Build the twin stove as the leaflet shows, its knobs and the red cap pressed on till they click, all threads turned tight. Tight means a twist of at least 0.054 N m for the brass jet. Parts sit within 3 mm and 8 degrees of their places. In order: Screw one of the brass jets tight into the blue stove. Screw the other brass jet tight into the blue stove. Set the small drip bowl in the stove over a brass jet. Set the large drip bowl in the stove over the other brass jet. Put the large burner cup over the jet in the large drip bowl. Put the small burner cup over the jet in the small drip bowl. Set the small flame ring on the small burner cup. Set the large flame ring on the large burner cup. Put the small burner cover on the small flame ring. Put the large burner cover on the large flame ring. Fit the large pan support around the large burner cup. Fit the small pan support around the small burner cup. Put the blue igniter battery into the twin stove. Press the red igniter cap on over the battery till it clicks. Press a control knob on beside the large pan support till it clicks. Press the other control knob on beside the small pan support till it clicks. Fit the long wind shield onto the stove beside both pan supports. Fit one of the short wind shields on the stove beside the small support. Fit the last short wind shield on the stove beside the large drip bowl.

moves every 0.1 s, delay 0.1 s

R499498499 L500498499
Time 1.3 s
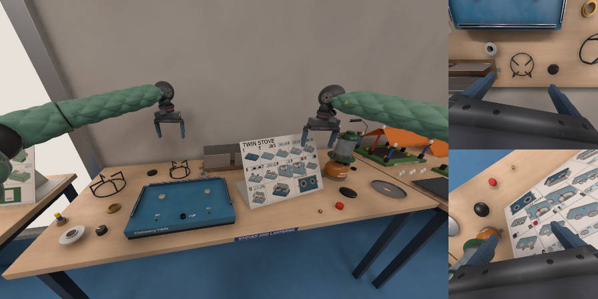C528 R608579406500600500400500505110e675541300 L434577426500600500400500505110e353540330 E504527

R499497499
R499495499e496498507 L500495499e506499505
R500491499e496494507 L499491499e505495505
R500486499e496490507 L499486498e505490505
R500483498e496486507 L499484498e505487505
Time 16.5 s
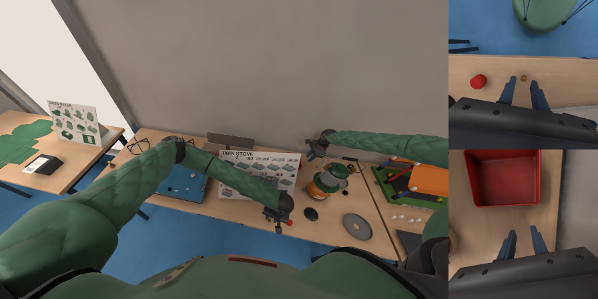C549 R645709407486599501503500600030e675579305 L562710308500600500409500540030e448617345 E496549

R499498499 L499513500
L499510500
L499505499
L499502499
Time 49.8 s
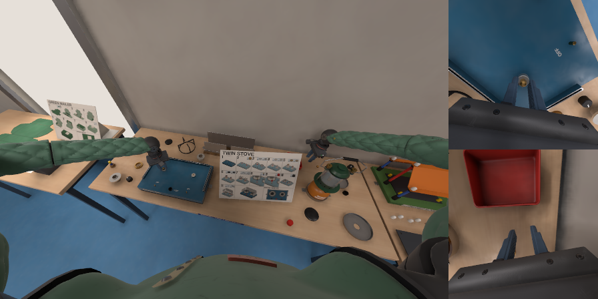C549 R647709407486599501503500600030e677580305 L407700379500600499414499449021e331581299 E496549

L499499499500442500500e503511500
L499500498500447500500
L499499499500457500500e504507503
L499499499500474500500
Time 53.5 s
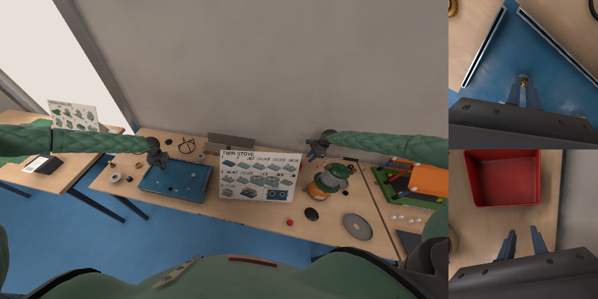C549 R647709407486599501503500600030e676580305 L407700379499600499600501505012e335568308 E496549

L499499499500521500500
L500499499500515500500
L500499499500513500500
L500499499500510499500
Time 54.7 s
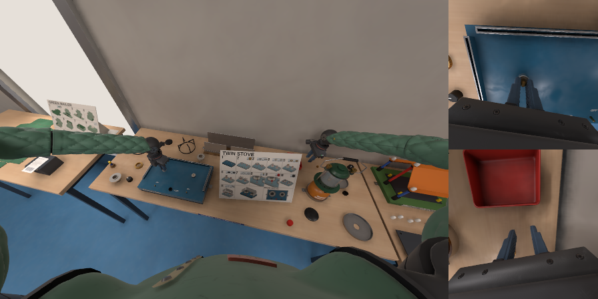C549 R647709407486599501503500600030e676580305 L407700379500600500592500460012e335569307 E496549

R499498499 L500499499500504500500
L499499499500500500500
hold
hold
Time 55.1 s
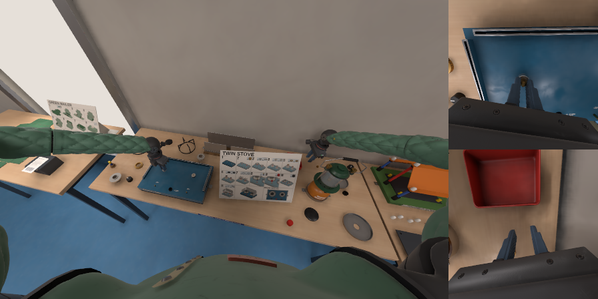C549 R647709407486599501503500600030e676580305 L407700379499600499590501457012e335568307 E496549

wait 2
L500499499500500500540
L500499499500500500540
L500499499500500500540
L499499499500500500540
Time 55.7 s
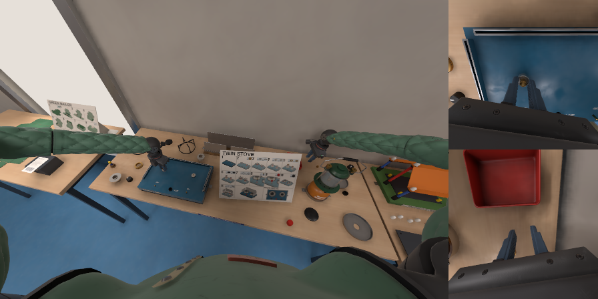C549 R647709407486599501503500600030e676580305 L407700379499600499590501457042e335569307 E496549

L499499499500500500532
hold
hold
hold
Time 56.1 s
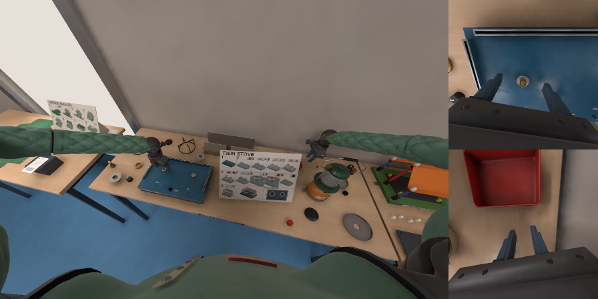C549 R647709407486599501503500600030e676580305 L407700379499600499590501457084e335569307 E496549

hold
R504496496500500501500 L499496498
R510492490500500502500 L499493498
R522490481500500504500 L495484498501498500500
R533490473501500507500 L490473498500495500500
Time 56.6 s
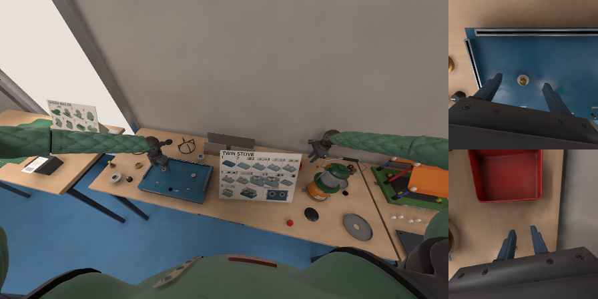C550 R650708404484599500503500600030e678579302 L407699379499600499590501457084e335568307 E496549

R534497473501500507500 L475468496500488499500
R524505481500500505500 L458471493500480499500e481487474
R508508491 L442481491500473500500e478490467
R501504497 L437491493500470500500e481497468
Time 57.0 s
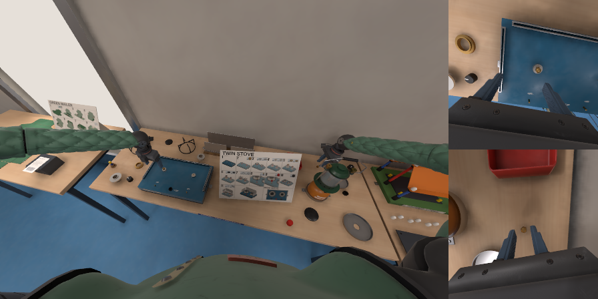C549 R661708397476597501502500600030e682578294 L394687378500600500597500477084e327563298 E496549

L434500492500468500500e483501469
L437503491500469500500e487502474
L436506490500469500500e488503474
L438509490500469500500e491504479
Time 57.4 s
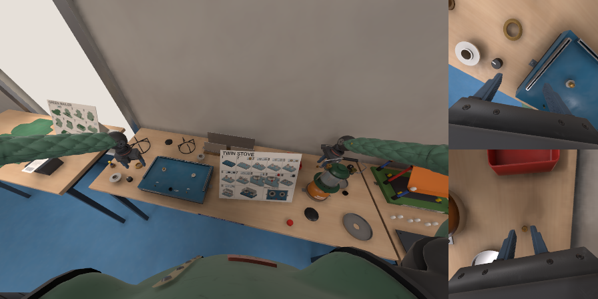C549 R662709396476597500502500600030e683579294 L365688373500600499596500527084e318561279 E496549

L439514491501470500500e494508484
L441518492501471500500e497508491
L442523491500472500500
L450525493500476500500
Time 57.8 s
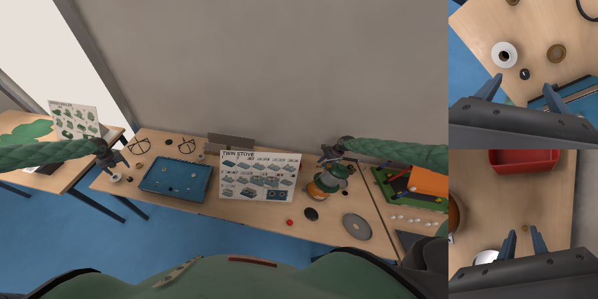C549 R662709396476597500502500600030e683579294 L340696370501600500576500565084e315564271 E496549

R500498500 L464523495500483501500
L481519496500491501500
L494512498
L499505498501499500500
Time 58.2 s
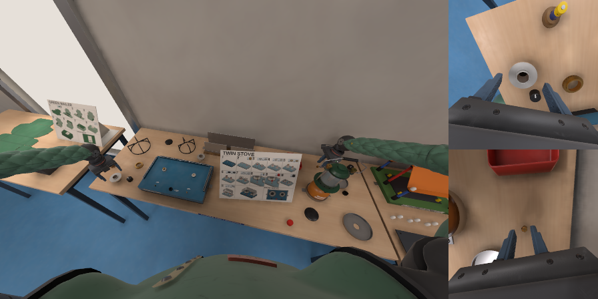C549 R663709396476597500502500600030e683579294 L331704369500600500564500577084e316567271 E496549

hold
hold
hold
hold
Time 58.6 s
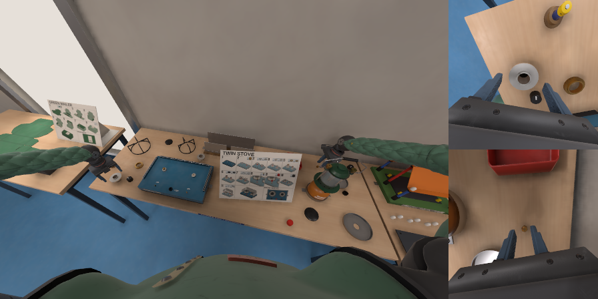C549 R662709396476597500502500600030e683579294 L330704369500600500564499577084e316568271 E496549

hold
L501499500
R500499499
hold
hold
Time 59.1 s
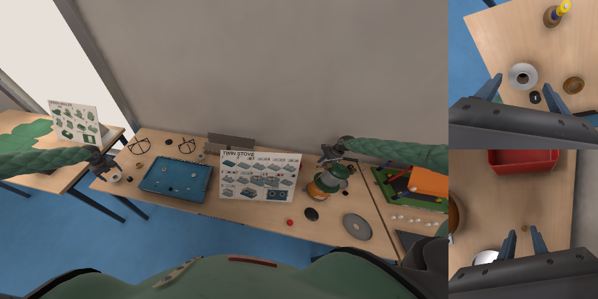C549 R662709396476597500502500600030e683579294 L331704369500600500564499577084e316568271 E496549

hold
Re495500510
Re494495514
Re494492515
Re494493515
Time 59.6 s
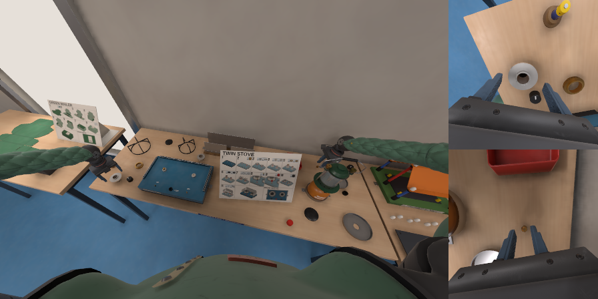C549 R662710396476597501502500600030e682577297 L331705369500600500564499577084e316568272 E496549

R499498499e493492516
Re492491518
Re492492517
Re491492519
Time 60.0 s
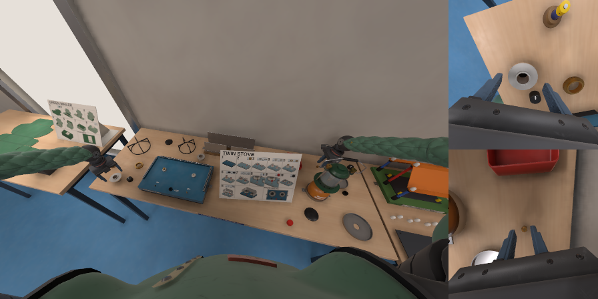C549 R662709396476597501502500600030e681572300 L331704369500600500564499577084e316568271 E496549

Re491491518
Re490491520
Re490492519
hold
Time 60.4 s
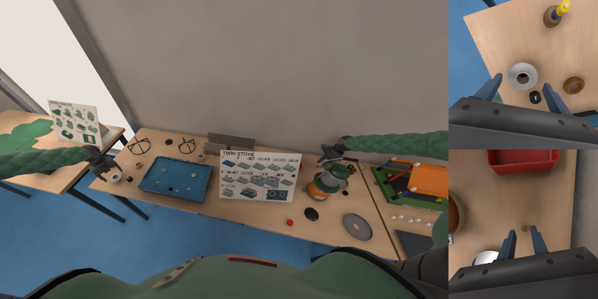C549 R662709396476597500502500600030e680568304 L331704369500600500564499577084e316568271 E496549

hold
hold
hold
R501502499
R501506500
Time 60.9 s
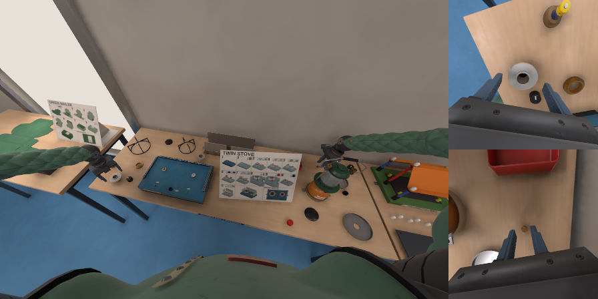C549 R662709396476597500502500600030e679566306 L331704369500600500564499577084e316568271 E496549

R501511500e494518505
R501512500e495522503
R501511498e495519503 L500499499
R500505499e495513505
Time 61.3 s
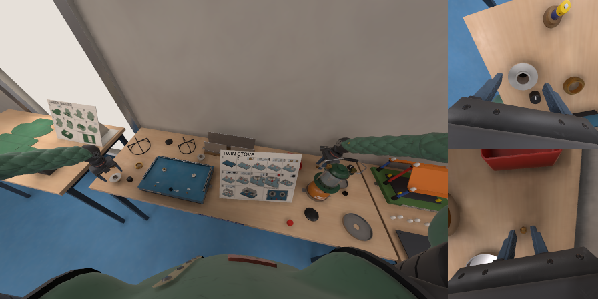C549 R663715396476597500502500600030e678572305 L331704369500600500564499577084e316568271 E496549

R500501499e496509503
Re496507505
hold
hold
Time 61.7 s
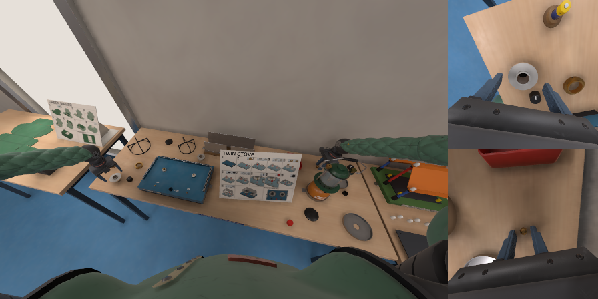C549 R663715397476597500502500600030e678573305 L331704369500600500564499577084e316568271 E496549

R500498499501500500470
hold
hold
hold
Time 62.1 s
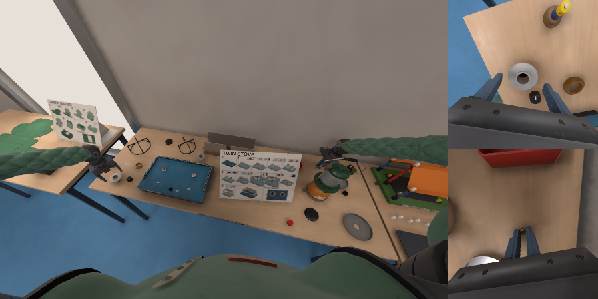C549 R663715396476597501502499600012e679573304 L331704369500600500564499577084e316568271 E496549

R499497499
R497491499
R493483499500501500500
R479474498499504500500e504494494
R464469497499506500500e505492493
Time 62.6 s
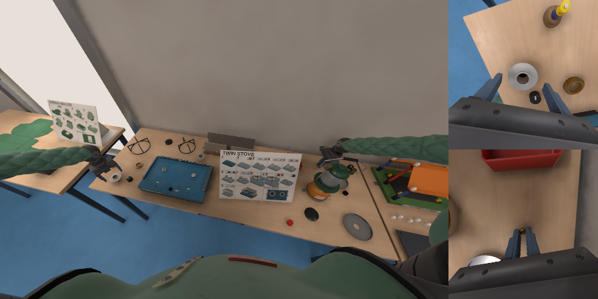C549 R662712396476597501503499600012e680571303 L331704369500600500564499577084e316568271 E496549

R451465499500508500500e502486500
R445465502500509501500e498484507
R441468506500510501500
R439473509500511501500e493499513
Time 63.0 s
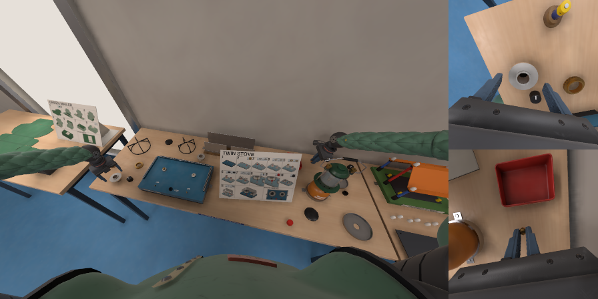C549 R641698397476597504516500599012e682564301 L331705369500600500564499577084e316568272 E496549

R439477512500511500500
R439479513500510500500
R437479516500511500500
R440481516500511501500e478495535
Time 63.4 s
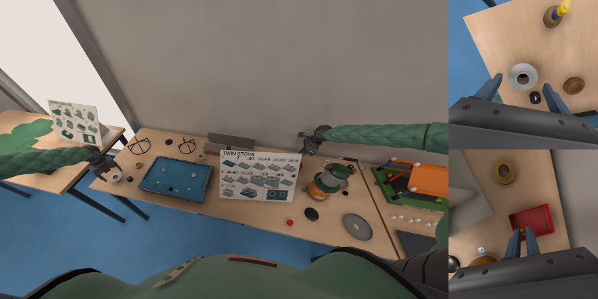C549 R615689402477597508530500595012e678563308 L331705369500600500564499577084e316568271 E496549

R440481518500511501500e473494540
R440481518500511500500
R440481519500511500500
R440483518500511500500
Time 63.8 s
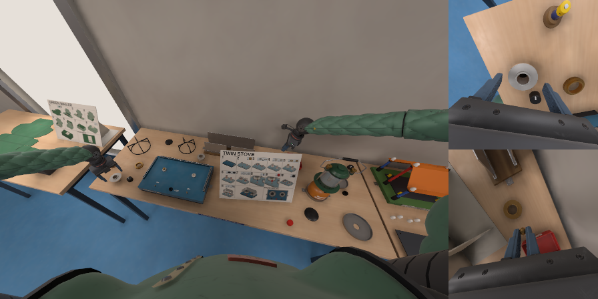C549 R593683409478597510543500590012e671560318 L331705369500600500564499577084e316568271 E496549

R438481518500511500500e463495542
R439482517500511500500e460495542 Le504502511
R439484516501511500500e457497541
R438487516501511501500e456499539
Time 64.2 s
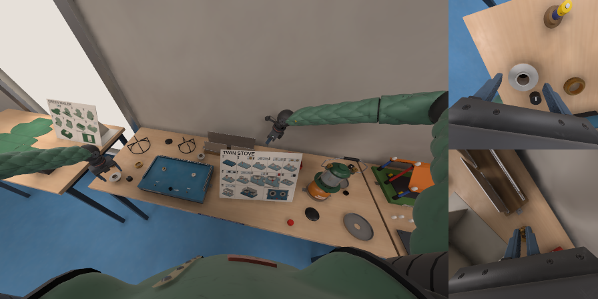C549 R565674417481597514559500581012e655556336 L331704368501600500564499577084e317566271 E496549

R438495512500511501500e453504538
R438497509500511500500e450506537
R435498506500511500500e445506537
R437503501500511500500e446511533
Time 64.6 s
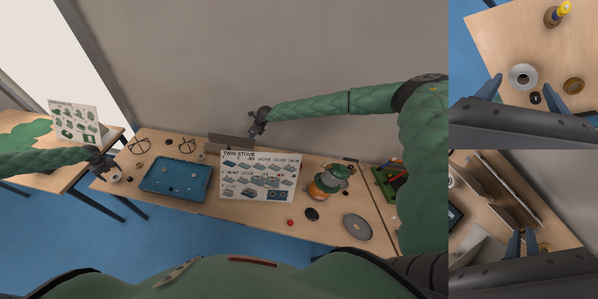C549 R542673422482597517569500572012e641556347 L331705369501600501564499577084e317567271 E496549

R435501497501512501500e446509530
R437502491501511500500
R438502484500511500500
R441504479500511500500
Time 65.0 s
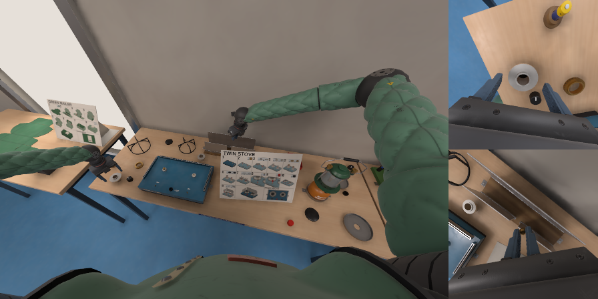C550 R512674420486597520581500558012e617559360 L332705368501600500564499577084e317567271 E496549

R443507473500511501500e449515518
R446508468500511501500e449514516
R449511462500511500500
R452512459500511500500
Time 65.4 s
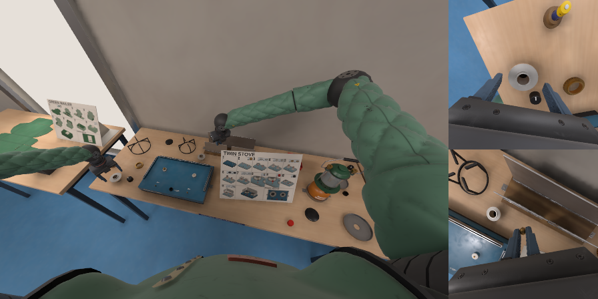C550 R491677410488597521589501546012e604562365 L332705368501600500564499577084e317567271 E496549

R455512455500511500500
R459514451500511500500e457522506
R462515448500511500500e457524504
R466516448500511500500e458526502
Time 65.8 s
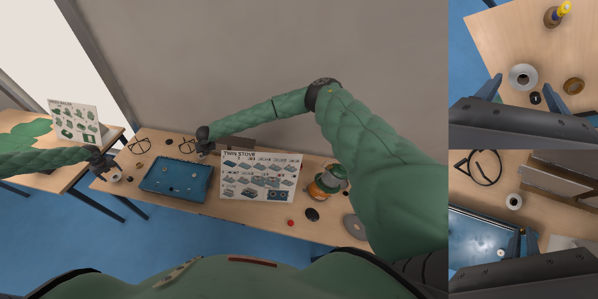C550 R470684390493597523596500530012e584572368 L332705368501600500564499577084e318567271 E496549

R470518450500510500500e461528500
R475519456500508501500e465528498
R485517471500505501500
R494516484500503500500
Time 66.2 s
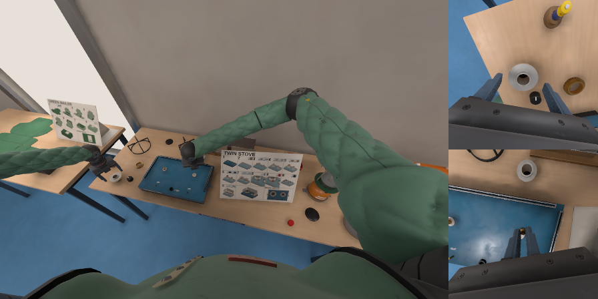C549 R458692371495597524599501517012e573581368 L332705368501600500564499577084e318567271 E496549

R499509495
hold
hold
hold
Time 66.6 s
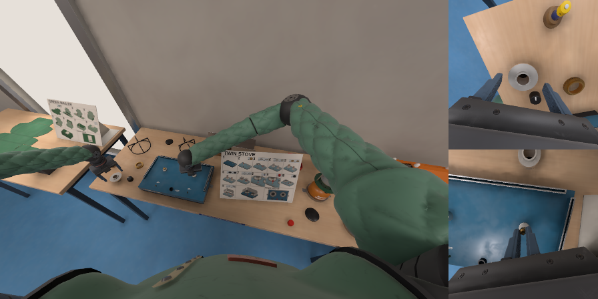C549 R457695368496597524599500515012e571583367 L332705368500600500564499577084e318567271 E496549

hold
hold
R502498499
R503498499
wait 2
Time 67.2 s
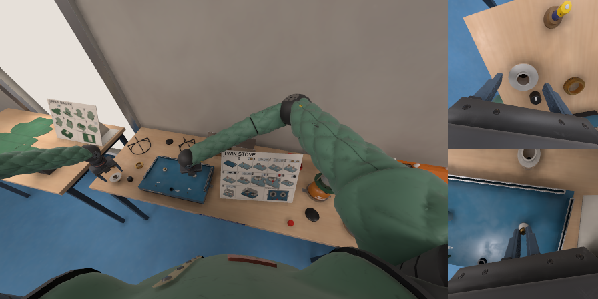C549 R458695369496597524599500515012e572583367 L332705368501600500564499577084e318567271 E496549

hold
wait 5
R501500499
R501502499
R501503499
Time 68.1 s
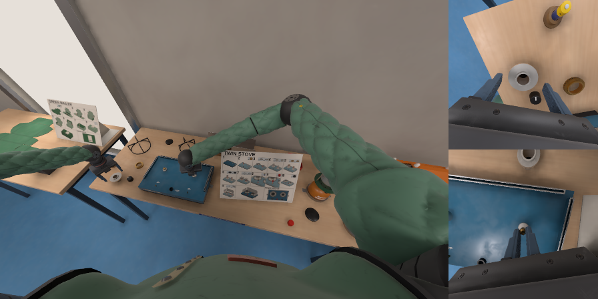C549 R457696369496597524599500515012e571584367 L332705368501600500564499577084e318567271 E496549

R500503499
R500504499
R501504499
R502504500
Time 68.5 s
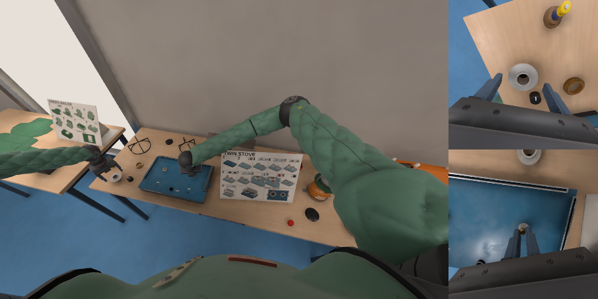C549 R457698368496597524599500515012e571585367 L332705368501600500564499577084e318567271 E496549

R501504500
R501504499
R501498499
hold
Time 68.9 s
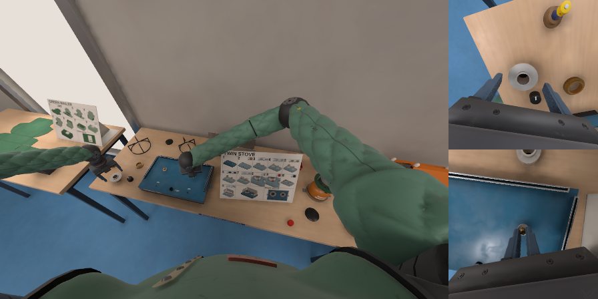C549 R457699369496597524599500515012e571586367 L332705369501600500564499577084e318567271 E496549

hold
hold
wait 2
R501498499500500500510
hold
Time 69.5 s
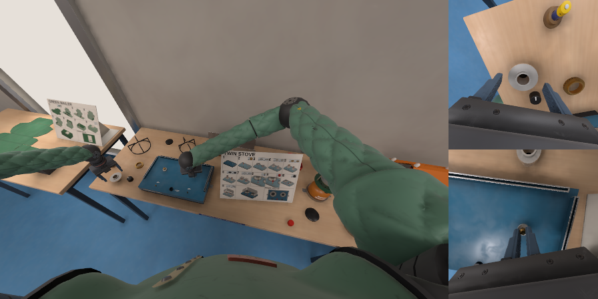C549 R457699369496597524599500515012e571586367 L332705368501600500564499577084e318567271 E496549

hold
hold
R501499499
R501499499498500500500
R501499499494500499500
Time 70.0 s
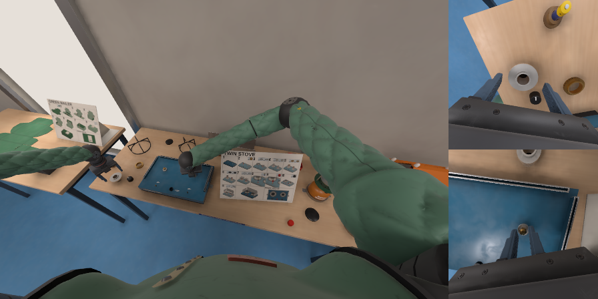C549 R457699369496597524599500515022e571586367 L332705369501600500564499577084e318567271 E496549

R501500500489500499500
R501500500486500498500
R501499501487500498500
R500498500490500499500
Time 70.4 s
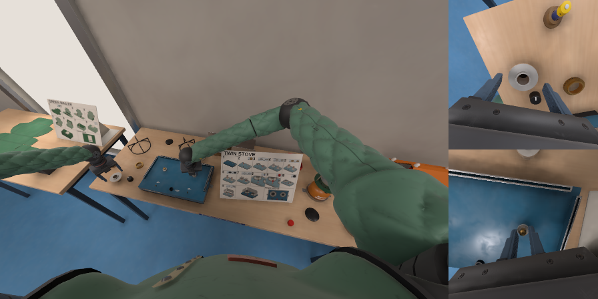C549 R457700369498599510599500515022e572587366 L332705369501600500564499577084e318567271 E496549

R500499499494500499500
hold
R501498498499500500500
hold
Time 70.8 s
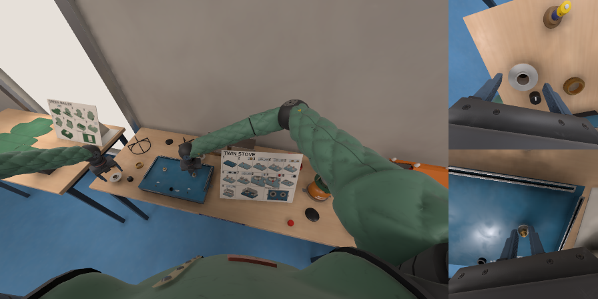C549 R457700369500600500599500515022e571588366 L332705368501600500564499577084e318567271 E496549

hold
R501499499501484500500e491497501
R501499499501468500500
R501498500500454500500
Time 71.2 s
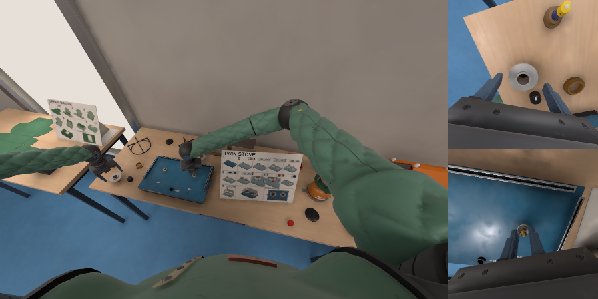C549 R457700369500600500598500522022e571587366 L332705368501600500564499577084e318567271 E496549

R501499499500447500500e487489503
R501498499500445500500
R501498499500445500500
R501499499500444500500
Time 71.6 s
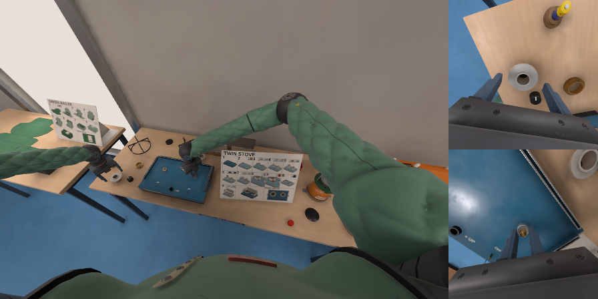C549 R457700369500600500559500581022e568581368 L332705368501600500564499577084e318567271 E496549

R501499500500442500500e486490502
R501498499500443500500
R501498499500444500500
R501498499500444500500
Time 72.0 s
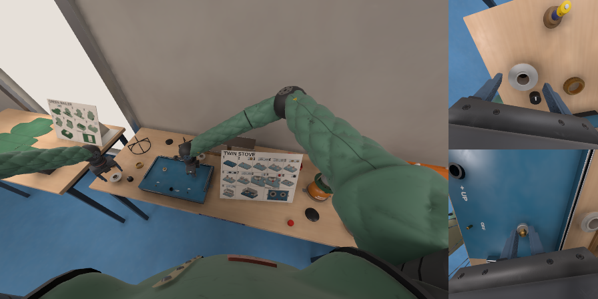C549 R457700369500600500483500599022e564576369 L332705368501600500564499577084e318567271 E496549

R501499499500443500500e486493501
R501499498500444500500
R501498499501443500500
R502498499500444500500
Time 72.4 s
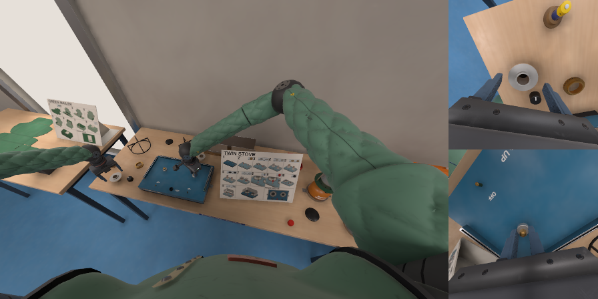C549 R457699369500600500417500556022e561571369 L332704368501600500564499577084e318567271 E496549

R501498499500444500500
R501498499500444500500e488496500
R501499499500443500500
R501499499500443500500
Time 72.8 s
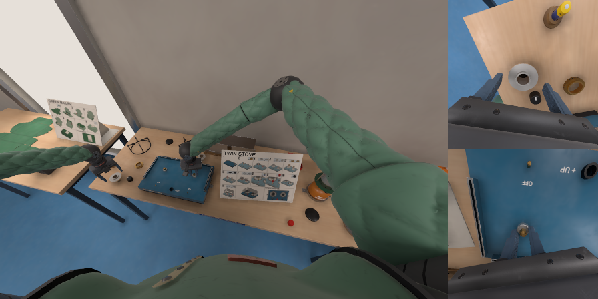C549 R457699369500600500405500469022e558566370 L333704368501600500564499577084e318567271 E496549

R501499499500445500500
R501498499500450500500e490500499
R501498499500459500500
R501498499501476500500
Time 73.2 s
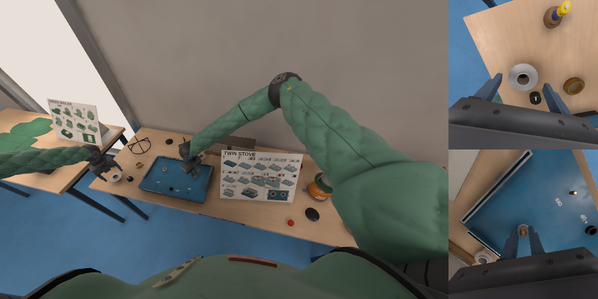C549 R457700369500600500445500417022e557565370 L333705368501600500564499577084e318567271 E496549

hold
hold
hold
R501498499500500500487
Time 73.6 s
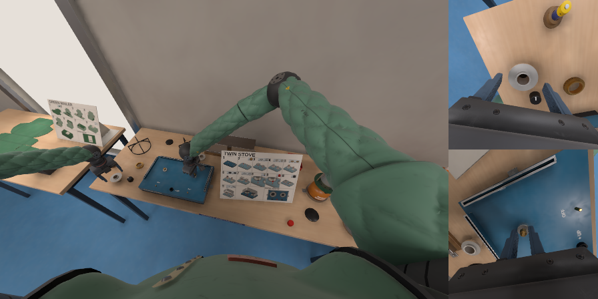C549 R457700369500600501464500407022e556565370 L333706368501600500564499577084e318567271 E496549

hold
hold
hold
R501499499500503500500
